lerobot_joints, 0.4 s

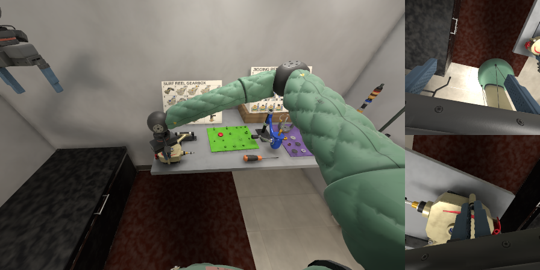R joints 96 14 -108 111 -91 72 61, 585 139 886, 0 0 -100, -57 82 0, 7. L joints 128 76 -106 112 107 -106 38, 603 499 1233, 0 0 -100, 0 -100 0, 110. Torso joints 648. Base. Head -4 41. Camera 128 -2 1418, 75 -5 -66, -7 -100 0
{"right_j1.pos": 95.8, "right_j2.pos": 14.4, "right_j3.pos": -108.0, "right_j4.pos": 111.1, "right_j5.pos": -90.5, "right_j6.pos": 72.3, "right_j7.pos": 60.9, "right_grip.pos": 7, "left_j1.pos": 127.8, "left_j2.pos": 75.8, "left_j3.pos": -105.8, "left_j4.pos": 112.4, "left_j5.pos": 106.6, "left_j6.pos": -106.1, "left_j7.pos": 37.7, "left_grip.pos": 100, "t1.pos": 648.4, "forward.pos": 0.0, "left.pos": 0.0, "turn_left.pos": 0.0, "pan.pos": -4.0, "tilt.pos": 41.5}

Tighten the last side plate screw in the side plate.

{"right_j1.pos": 95.5, "right_j2.pos": 14.5, "right_j3.pos": -107.6, "right_j4.pos": 111.0, "right_j5.pos": -90.4, "right_j6.pos": 72.7, "right_j7.pos": 112.6, "right_grip.pos": 0, "left_j1.pos": 127.9, "left_j2.pos": 75.7, "left_j3.pos": -105.8, "left_j4.pos": 112.3, "left_j5.pos": 106.7, "left_j6.pos": -106.2, "left_j7.pos": 37.7, "left_grip.pos": 100, "t1.pos": 646.8, "forward.pos": 0.0, "left.pos": 0.0, "turn_left.pos": 0.0, "pan.pos": -4.0, "tilt.pos": 41.5}
